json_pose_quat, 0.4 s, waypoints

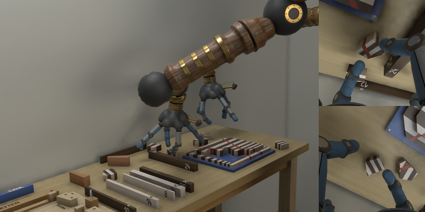R 690 -74 108, -8 -14 -99, 13 98 -15, 68, tips 0 -44 179, 143 0 160, 0 44 179, -146 0 158. L 646 248 46, 22 0 -98, -93 31 -21, 45, tips 0 32 179, 146 0 158, 0 -33 179, -146 0 157. Base. Camera -682 1307 590, 78 -59 -21, -61 -79 -4
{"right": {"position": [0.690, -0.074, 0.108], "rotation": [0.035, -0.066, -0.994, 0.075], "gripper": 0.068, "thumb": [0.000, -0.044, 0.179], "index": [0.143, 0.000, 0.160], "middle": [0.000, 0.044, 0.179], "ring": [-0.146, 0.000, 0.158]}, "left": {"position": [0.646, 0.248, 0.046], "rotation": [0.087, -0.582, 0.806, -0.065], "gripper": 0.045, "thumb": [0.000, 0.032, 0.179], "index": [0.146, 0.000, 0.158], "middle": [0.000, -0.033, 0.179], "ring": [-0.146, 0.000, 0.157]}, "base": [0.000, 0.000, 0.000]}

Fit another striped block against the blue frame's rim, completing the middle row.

{"right": {"position": [0.690, -0.073, 0.108], "rotation": [0.036, -0.066, -0.994, 0.075], "thumb": [0.000, -0.043, 0.179], "index": [0.146, 0.000, 0.157], "ring": [-0.146, 0.000, 0.157]}, "left": {"position": [0.646, 0.248, 0.036], "rotation": [0.088, -0.582, 0.806, -0.065], "gripper": 0.030, "thumb": [0.000, 0.025, 0.179], "index": [0.145, 0.000, 0.158], "middle": [0.000, -0.026, 0.179], "ring": [-0.146, 0.000, 0.158]}}
